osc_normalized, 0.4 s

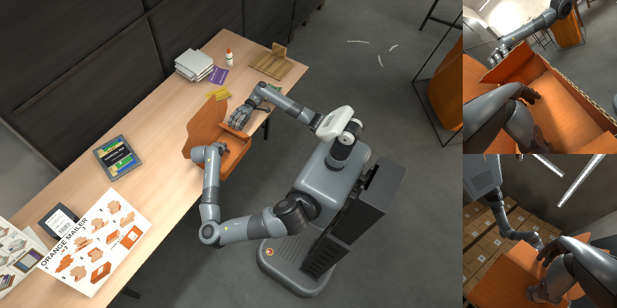R 535 -126 988, -3 87 -49, -2 49 87, 51, tips 17 13 124, 27 82 124, 6 79 124, -16 81 121. L 533 32 916, 2 -4 -100, -5 100 -4, 96, tips 16 12 122, 29 -106 123, 6 -106 125, -18 -107 121. Base. Camera 9 598 2237, 32 -40 -86, -82 -57 -4

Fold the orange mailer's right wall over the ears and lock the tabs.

[-0.006, 0.063, -0.066, -0.349, -0.008, -0.001, -0.15, 0.001, -0.010, 0.000, 0.000, 0.000, 0.000, 0.000, 0.015, 0.001, 0.000, 0.007, 0.000, 0.000, 0.000, 0.000, 0.000, 0.000, 0.000, -0.82, 0.000, 0.006, -0.004, 0.000, 0.000, 0.000, 0.000, 0.000, 0.000, 0.000, 0.000, 0.000, 0.000, 0.000, 0.000]
